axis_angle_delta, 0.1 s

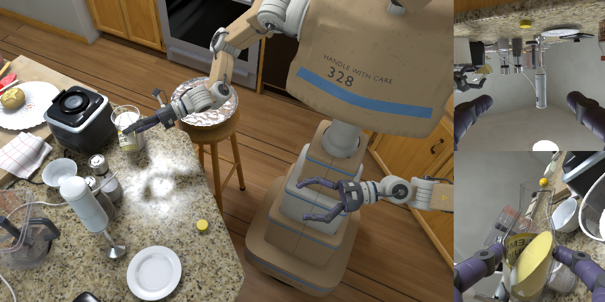R 391 -578 178, 78 -61 -15, -43 -34 -84, 46, tips 0 -31 145, 0 31 146. L 362 -32 155, 49 -86 -18, 87 49 0, 76, tips 0 47 146, 0 -46 147. Camera 865 -18 1024, -52 -26 -81, -45 90 0

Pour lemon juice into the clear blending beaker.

right position: 0.0 0.0 0.1; rotation: 0.24 -0.96 -0.15 0.1; gripper: 3.1; thumb: 0.0 3.5 -1.5; index: 0.0 -4.8 -2.5
left position: 0.0 0.1 0.0; gripper: 7.6; thumb: 0.0 0.0 0.0; index: 0.0 0.0 0.0
